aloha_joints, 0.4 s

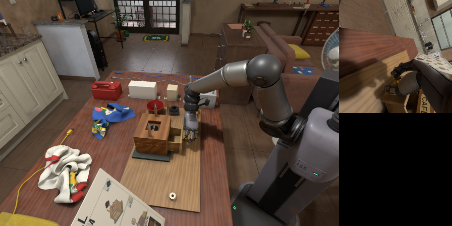R joints 153 11 -74 117 60 -78 -162, 278 -417 917, 16 -13 -98, 63 78 0, 29, tips 13 19 105, 20 59 105, 6 60 106, -9 34 56. Torso joints 653. Base. Camera 713 -104 1501, -54 -54 -65, -70 72 -1
[2.676, 0.184, -1.287, 2.038, 1.046, -1.361, -2.834, 0.36, 0.013, 0.019, 0.105, 0.020, 0.059, 0.105, 0.006, 0.060, 0.106, -0.009, 0.034, 0.056, 0.653, 0.000, 0.000, 0.000]

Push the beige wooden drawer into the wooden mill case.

[2.621, 0.271, -1.254, 1.850, 1.063, -1.395, -2.749, 0.36, 0.013, 0.019, 0.105, 0.020, 0.060, 0.106, 0.005, 0.059, 0.105, -0.009, 0.034, 0.056, 0.653, 0.000, 0.000, 0.000]
